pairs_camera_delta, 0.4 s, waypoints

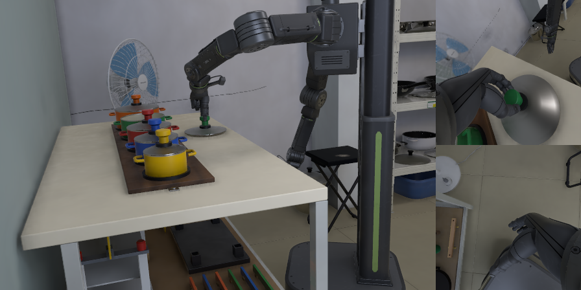R 292 237 2058, -40 79 -46, 11 54 83, 81, tips 13 -10 103, 18 89 104, 3 90 105, -11 90 102, -24 88 86. L -47 -100 1555, 5 98 22, 5 21 -98, 28, tips 14 -18 104, 20 -58 105, 5 -58 104, -9 -35 47, -18 -35 43. Base. Camera 1177, -6 -97 -24

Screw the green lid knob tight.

R: position x=-1 y=+0 z=+0 index index_x=+0 index_y=+0 index_z=+0 ring ring_x=+0 ring_y=+0 ring_z=+0 | L: position x=+2 y=+3 z=+1 rotation rx=+3.9 ry=+44.5 rz=+9.8 grip=-15 thumb thumb_x=+1 thumb_y=-26 thumb_z=-8 index index_x=-2 index_y=+13 index_z=-3 middle middle_x=+0 middle_y=+11 middle_z=-3 ring ring_x=+0 ring_y=+0 ring_z=+0 little little_x=+1 little_y=+1 little_z=+0 | base forward=+0 left=+0 turn_left=+0.0
